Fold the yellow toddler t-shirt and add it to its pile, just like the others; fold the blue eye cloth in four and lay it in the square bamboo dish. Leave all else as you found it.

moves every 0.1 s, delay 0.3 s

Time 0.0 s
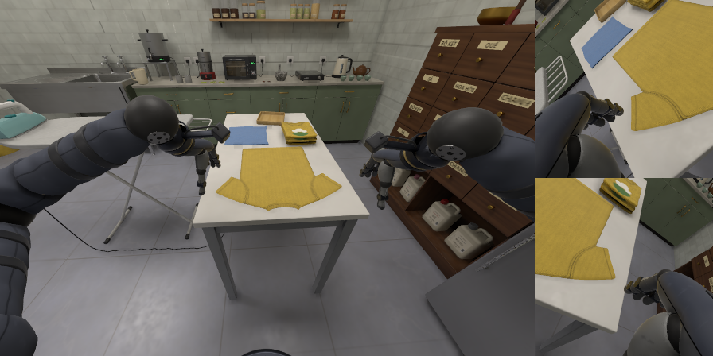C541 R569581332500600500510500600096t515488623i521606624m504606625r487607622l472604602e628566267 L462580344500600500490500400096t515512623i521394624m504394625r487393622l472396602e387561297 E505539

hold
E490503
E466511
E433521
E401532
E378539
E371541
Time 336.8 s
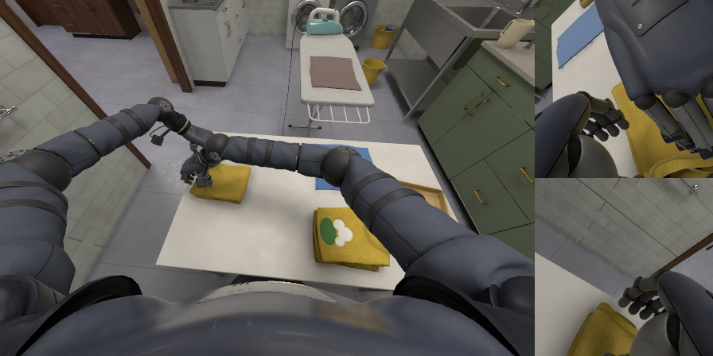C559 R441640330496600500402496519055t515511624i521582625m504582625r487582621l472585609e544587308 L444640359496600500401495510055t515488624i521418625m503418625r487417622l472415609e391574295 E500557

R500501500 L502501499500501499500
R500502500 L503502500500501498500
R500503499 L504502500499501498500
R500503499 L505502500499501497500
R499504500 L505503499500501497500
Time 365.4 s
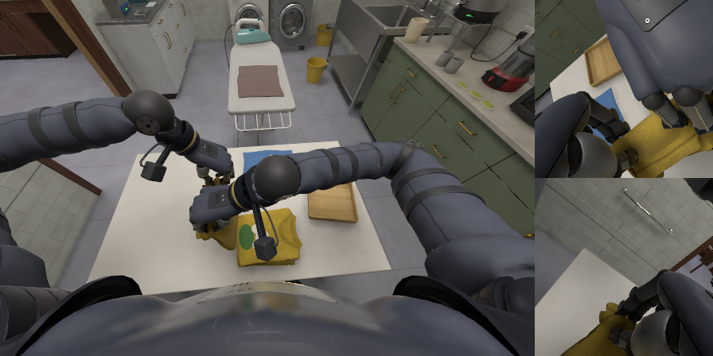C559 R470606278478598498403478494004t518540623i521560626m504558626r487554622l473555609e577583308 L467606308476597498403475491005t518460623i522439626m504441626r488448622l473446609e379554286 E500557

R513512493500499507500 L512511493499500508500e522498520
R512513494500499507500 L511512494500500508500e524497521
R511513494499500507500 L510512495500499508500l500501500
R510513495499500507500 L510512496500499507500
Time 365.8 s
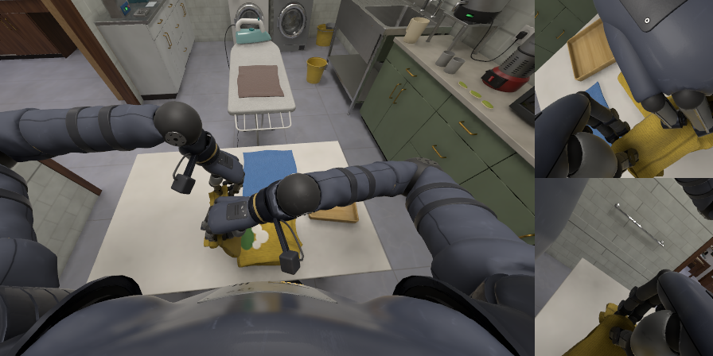C559 R475610275467595497406467494004t518540623i521560626m503559626r487554622l473554609e588591300 L471610304463593497408463490005t518460623i522439626m504441626r488448622l473446609e388554295 E500557

R510512496499499506500 L510512496499500507500
R509511497500499505500 L509511497499500506500
R508510498500500505500 L507510498500500505500
R506509498499500504500t501526488 L506508498500500504500
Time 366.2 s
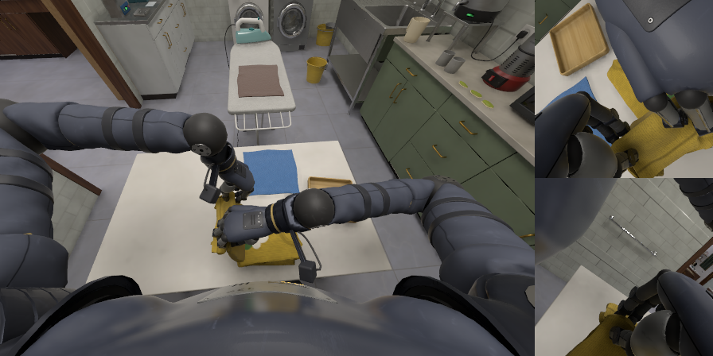C559 R479615272458591497410458493004t518541623i521561626m503559626r487553622l473554609e598595291 L476615302453588496413453489005t518460623i522439626m504441626r488448622l473447609e398554303 E500557

R505507499499500503500 L504507499500500504500
R503504500500500502500m501489495 L502504500
hold
Rr500498500
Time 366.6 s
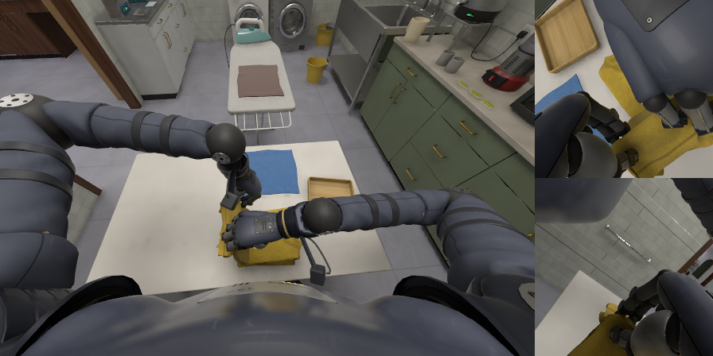C559 R482619271451587496413451493004t518541623i521561626m503559626r487553622l473554609e605596285 L479619301446584496417446490005t518460623i522439626m504441626r488448622l473447609e406555308 E500557

hold
hold
hold
Rr501498499
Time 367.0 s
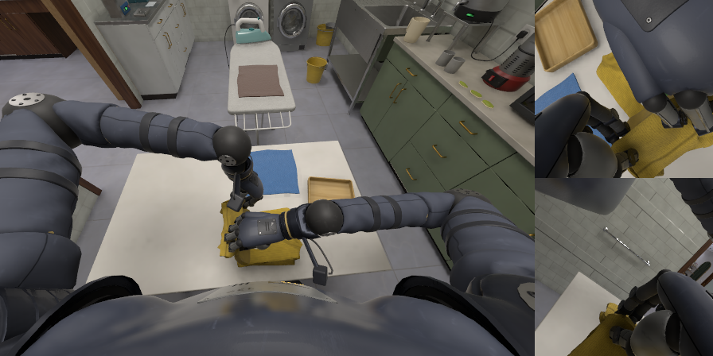C559 R483620271450586496414450493004t518541623i521561626m504559626r487554622l473554609e607595284 L479620301444583496418444490005t518460623i522439626m504441626r488448622l473447609e407555309 E500557

hold
hold
hold
hold
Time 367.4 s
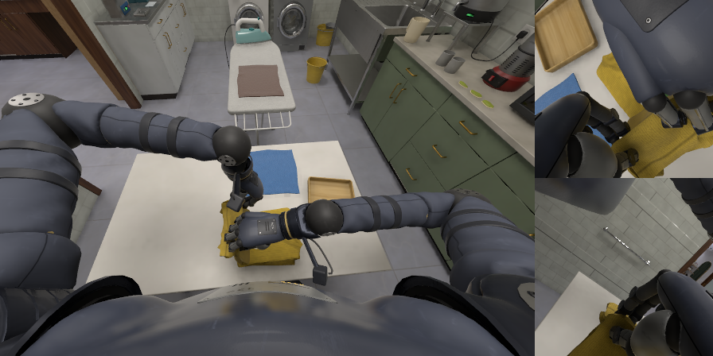C559 R483620271450587496414450493004t518541623i521561626m504559626r487553623l473554609e607595284 L479620301444583496418444490005t518460623i522439626m504441626r488448622l473447609e407555309 E500557

hold
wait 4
R496501499 L497501499
R492501499 L493502499
R490502499 L490502499
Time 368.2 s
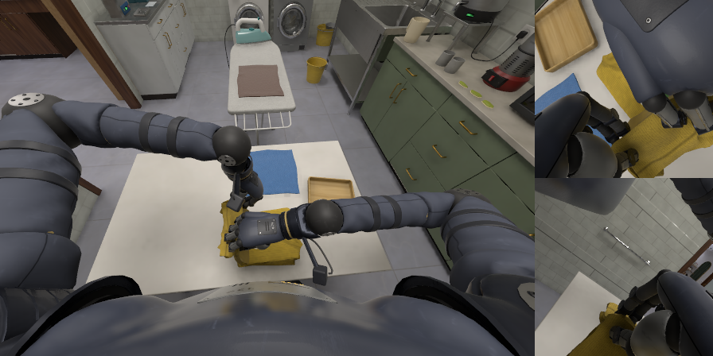C559 R483620271450587496414450493004t518541623i521561626m504559626r487553622l473554609e607595284 L479620301444583496418444490005t518460623i522439626m504441626r488448622l473447609e407555309 E500557

R490503499500500501500 L490503500500500501500
R491504499 L491504500
R493505499 L493505499500500501500
R495506500 L494506500
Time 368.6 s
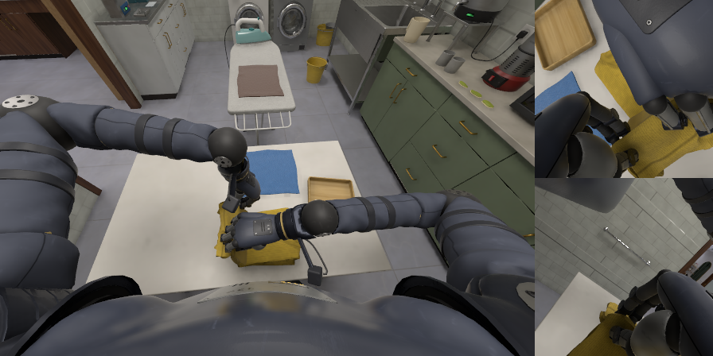C559 R480620271450587496414450493004t518541623i521561626m504559626r487553622l473554609e604598284 L477620300444583496418444490005t518460623i522439626m504441626r488448622l473447609e405556307 E500557

R496507500500500501500 L496507500500500501500
R499509500500500502500 L499508500500500502500
R504510500 L503510501500500502500
R508509501500500502500 L507510502500500502500
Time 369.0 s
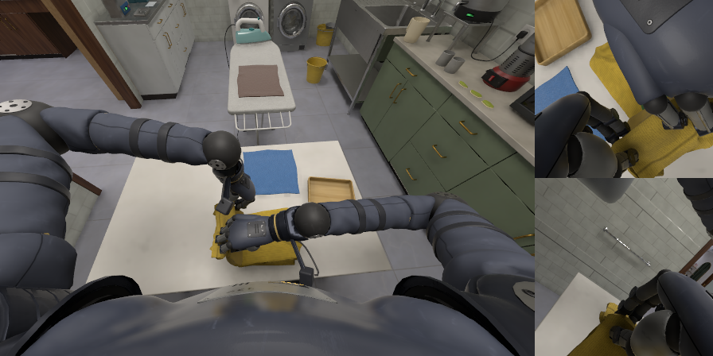C559 R477623271449586496414449493004t518541623i521561626m504559626r487553622l473554609e601601285 L473623300444582496418443490005t518460623i522439626m504441626r488448622l473447609e402557306 E500557

R509507502 L510508502
R511506503500500502500 L512505502500500501500
R513504502 L513504502500500502500
R515504502 L515504502
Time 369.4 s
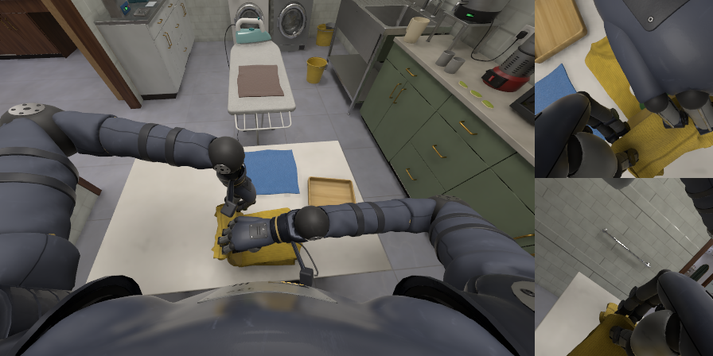C559 R478626271447585496415447493004t518541623i521561626m504559626r487553622l473554609e603601283 L474627301442581496420441490005t518460623i522439626m504441626r488448622l473447609e405559307 E500557

R516503502500500501500 L516503502500500501500
R517504502499500502500 L516503503500500501500
R516505502499500502500 L516505503500500502500
R515506503 L515506502
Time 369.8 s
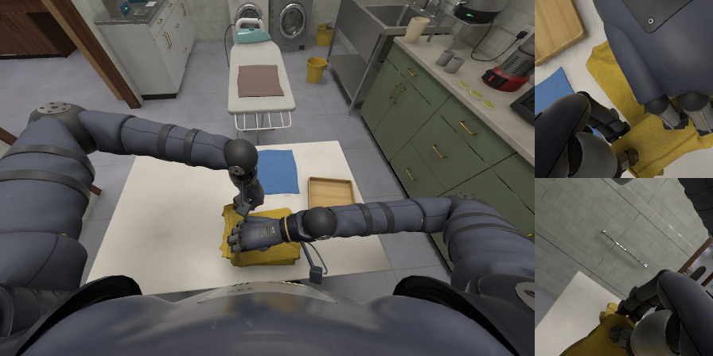C559 R483629272446584496416446493004t518541623i521561626m504559626r487553622l473554609e609596281 L480629301440580495421440490005t518460623i522439626m504441626r488448622l473447609e412561310 E500557

R514506503500500502500 L515506502500500502500
R514507502 L514507503
R515508502500500502500 L514508502500500501500e518502504
R514509502 L514508502500500502500
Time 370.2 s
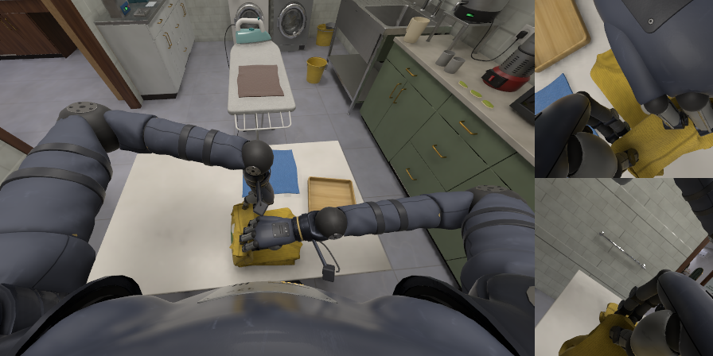C559 R490631273444583495418444493004t518541623i521561626m504559626r487553622l473554609e614587282 L486631302438578495422438490005t518460623i522439626m504441626r488448622l473447609e420562313 E500557

R513509502500500501500i499480492 L514508503
R513509502499500501500 L513509502500500502500
R512509502499500502500 L512509502
R511509502 L511509502500500501500
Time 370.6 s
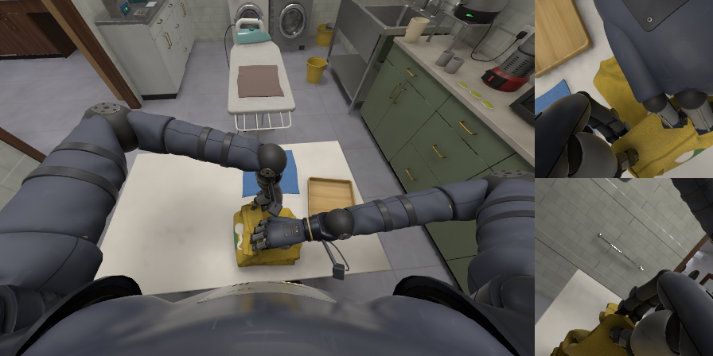C559 R496634274441581496419441493004t518541623i521561626m504559626r487553622l473554609e616578285 L493634304436577495424436490005t518460623i522439626m504441626r488448622l473447609e428564315 E500557

R511510502500500501500 L511510502500500501500
R510510501 L510510502
R510510501500500501500 L509510502500500501500
R509510502 L509510501
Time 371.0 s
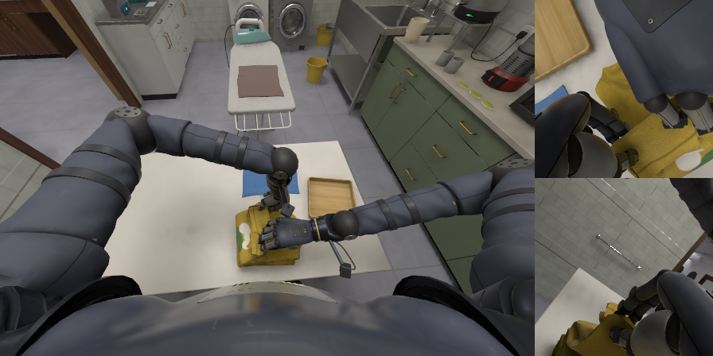C559 R502638275439579495421439494004t518541623i522561626m504559626r487553622l473554609e616573287 L498638304434575495425434490005t518460623i522439626m504441626r488448622l473447609e435567316 E500557

R508510502500500501500e501502498 L508510501500500501500
R507509501e502504496 L507509502500500501500
R507509500500500501500e502505495 L507508501500500501500
R506508500e502504496 L506508500500500501500
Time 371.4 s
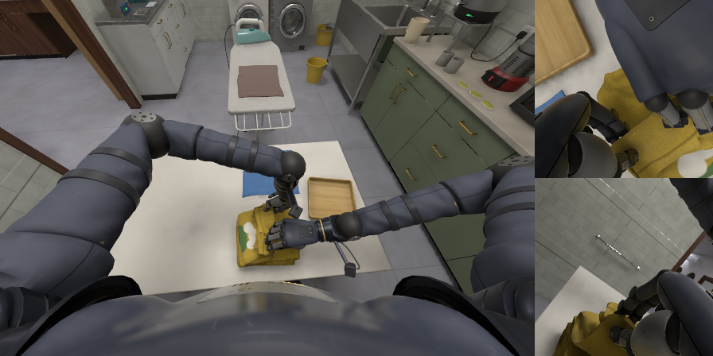C559 R506643276438579495422438494004t518541623i522561626m504559626r487553622l473554609e616572287 L502643305433574494426433490005t518460623i522439626m504441626r488448622l473447609e440570315 E500557

R505508501500500501500e502505496 L505508501
R504507501e502505496 L505507501500500501500
R504507501500500501500e502506495 L504506501
R504506500e501505496 L503506501
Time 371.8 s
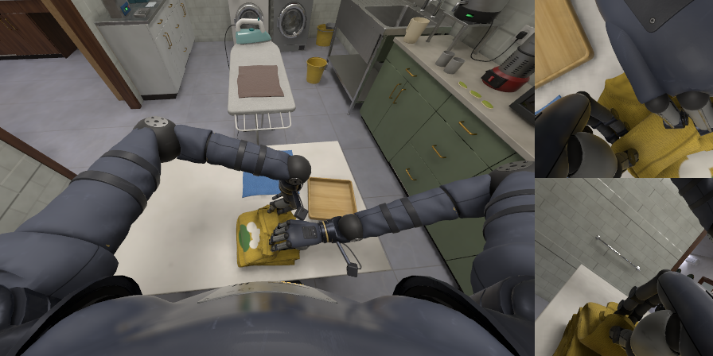C559 R509647276437578495423437494004t518541623i522561626m504559626r487553622l473554609e617574286 L505647306432573494428432490005t518460623i522439626m504441626r488448622l473447609e444572315 E500557

R503505500e501503497 L503505501
Re500503498 L502503500
R500501500 L500501500500500501500
hold
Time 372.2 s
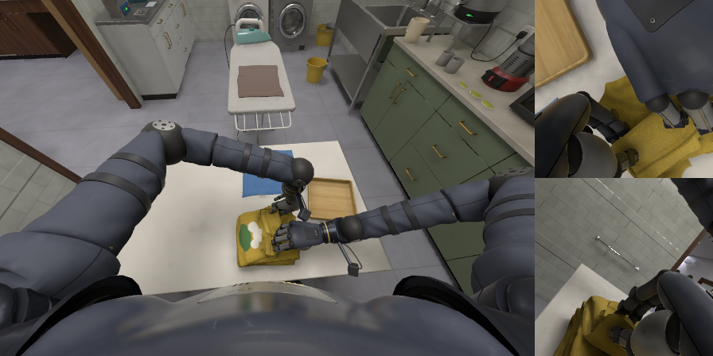C559 R510649276436577495423436494004t518541623i522561626m504559626r487553622l473554609e618576284 L507649306431572494428431490005t518460623i522439626m504441626r488448622l473447609e447574315 E500557

hold
hold
hold
hold
